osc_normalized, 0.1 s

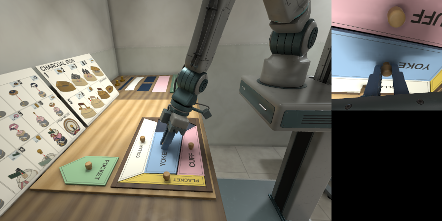R 498 223 35, 38 12 -92, -24 97 2, 17. Base. Camera 443 680 369, 9 -90 -42, -100 -9 -3

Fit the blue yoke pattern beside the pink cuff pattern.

[0.000, -0.001, -0.007, 0.000, -0.017, -0.001, 1.00, 0.000, 0.000, 0.000]
